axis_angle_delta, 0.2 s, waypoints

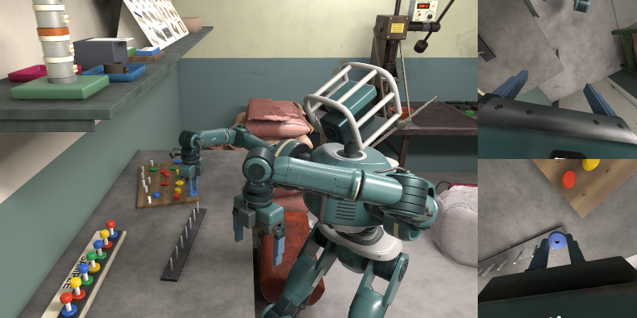R 276 -493 91, 0 -2 -100, -90 -44 1, 34. L 492 43 232, 0 0 -100, 0 100 0, 110. Base. Camera 1004 509 752, -64 -66 -40, -72 70 0

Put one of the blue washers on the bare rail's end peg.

right position: 0.1 3.1 -0.2; rotation: 0.19 0.04 0.98 2.5; gripper: 2.9
left position: 0.0 0.0 0.0
base: 0.0 0.0 0.0
